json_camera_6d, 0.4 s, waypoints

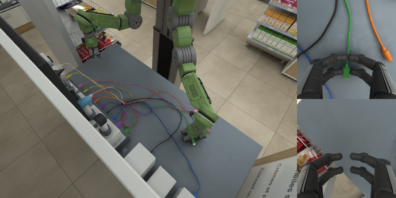R -345 -294 1055, -1 52 86, 21 84 -51, 15, tips 19 -16 130, 18 16 130, -18 16 131, -18 -16 131. L 225 201 838, 0 52 85, 99 -14 9, 0, tips 19 8 131, 18 -5 131, -18 -14 130, -18 14 130. Base. Camera 821, 1 -52 -85
{"right": {"position": [-0.345, -0.294, 1.055], "rotation": [0.979, -0.172, 0.112, 0.205, 0.838, -0.505], "gripper": 0.015, "thumb": [0.019, -0.016, 0.130], "index": [0.018, 0.016, 0.130], "middle": [-0.018, 0.016, 0.131], "ring": [-0.018, -0.016, 0.131]}, "left": {"position": [0.225, 0.201, 0.838], "rotation": [-0.170, -0.840, 0.515, 0.985, -0.143, 0.093], "gripper": 0.000, "thumb": [0.019, 0.008, 0.131], "index": [0.018, -0.005, 0.131], "middle": [-0.018, -0.014, 0.130], "ring": [-0.018, 0.014, 0.130]}, "base": [0.000, 0.000, 0.000]}

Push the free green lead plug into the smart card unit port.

{"right": {"position": [-0.345, -0.295, 1.055], "rotation": [0.979, -0.172, 0.112, 0.205, 0.838, -0.506], "gripper": 0.015, "thumb": [0.019, -0.016, 0.130], "index": [0.018, 0.015, 0.130], "middle": [-0.018, 0.016, 0.131], "ring": [-0.018, -0.016, 0.131]}, "left": {"position": [0.212, 0.193, 0.791], "rotation": [-0.044, -0.851, 0.523, 0.999, -0.035, 0.027], "gripper": 0.000, "thumb": [0.019, -0.011, 0.115], "index": [0.018, 0.023, 0.105], "middle": [-0.018, 0.014, 0.109], "ring": [-0.018, -0.014, 0.109]}, "base": [0.000, 0.000, 0.000]}
